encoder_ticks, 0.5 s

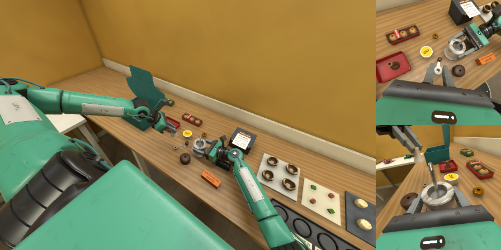R joints 33 -7 -52 64 -89 45 -75, 544 289 58, -2 97 -25, 100 2 0, 73. L joints 21 94 -47 121 -94 27 -9, 488 417 153, 51 -37 -77, -58 -81 1, 21. Torso joints 774. Base. Head 37 44. Camera 121 52 688, 57 42 -70, 60 -80 0
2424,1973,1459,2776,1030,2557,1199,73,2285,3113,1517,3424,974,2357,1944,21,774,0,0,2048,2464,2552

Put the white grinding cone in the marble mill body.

2423,1974,1459,2779,1030,2556,1198,65,2407,2873,1565,3509,621,2677,2372,13,775,0,0,2048,2463,2552
